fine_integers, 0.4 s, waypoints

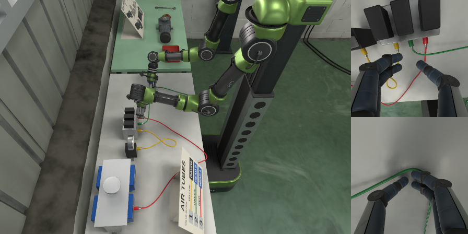R 490 -231 869, 0 1 -100, -32 -95 -1, 4, tips 0 -10 146, 12 12 147, -12 10 147. L 540 104 1018, 6 5 -100, -28 -96 -6, 27, tips 0 22 145, 12 -22 146, -12 -22 147. Base. Camera 447 934 2057, -7 -61 -79, -100 6 4
49002,-23074,86874,-30961,5009,-6,426,0,-1040,14564,1152,1170,14735,-1151,1021,14703,53989,10373,101809,-30527,4397,-877,2682,0,2225,14519,1151,-2171,14645,-1151,-2164,14676,0,0,0

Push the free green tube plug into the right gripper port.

56847,-22682,86792,-30880,5953,3,1168,0,-1096,14486,1151,2574,15034,-1151,1064,14718,53995,10314,101817,-30522,4397,-867,2731,0,2219,14523,1152,-2181,14640,-1152,-2170,14682,12,-1,-1
